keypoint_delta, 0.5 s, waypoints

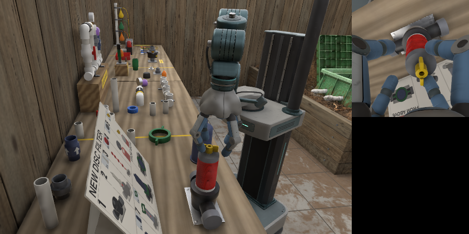R 122 344 572, 0 100 0, -87 0 -49, 68, tips 0 -43 158, 43 0 157, 0 44 157, -44 0 157. Base. Camera 558, 2 43 90, 100 -4 0

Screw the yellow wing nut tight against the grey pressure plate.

R521500531490500509514500490t500500500i500500500m500500500r500500500 B500500500
